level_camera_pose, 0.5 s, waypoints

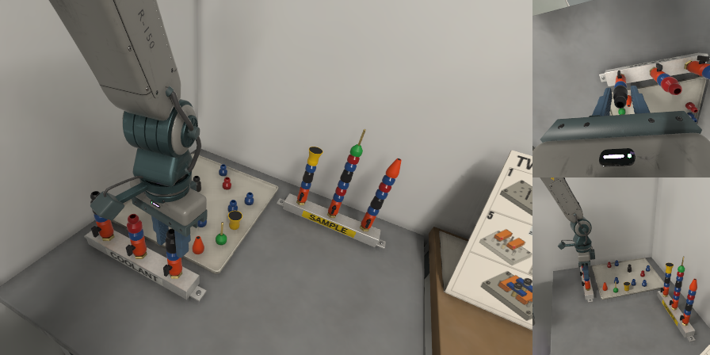R -106 398 318, 0 100 0, -86 0 51, 34. Base. Camera 1335, 8 60 80, 99 -14 0
R474599329500600500414500551034 B500500500

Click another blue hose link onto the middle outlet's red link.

R474589330500600500414500551038
